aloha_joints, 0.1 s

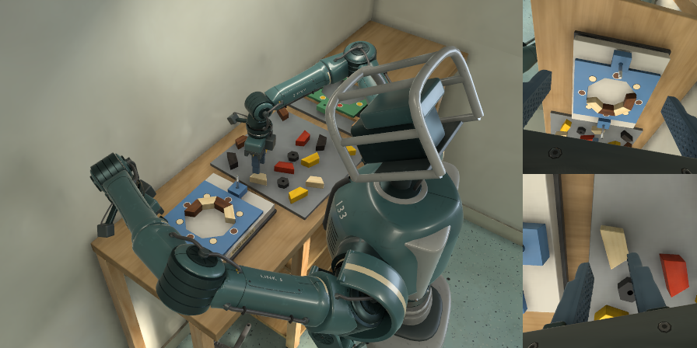R joints 105 58 -114 109 -86 77 45, 434 -271 87, 0 1 -100, 7 -100 -1, 35. L joints 128 32 -126 80 -41 78 109, 510 157 255, -7 -28 -96, 97 -26 0, 110. Torso joints 405. Base. Camera 6 758 1139, 27 -66 -70, -93 -38 0
[2.225, 0.550, -2.197, 1.388, -0.709, 1.362, 1.895, 1.00, 1.839, 1.006, -1.988, 1.903, -1.492, 1.340, 0.793, 0.32, 0.405, 0.000, 0.000, 0.000]

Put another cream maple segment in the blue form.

[2.225, 0.550, -2.197, 1.388, -0.709, 1.362, 1.895, 1.00, 1.821, 1.010, -1.994, 1.897, -1.507, 1.324, 0.780, 0.32, 0.405, 0.000, 0.000, 0.000]
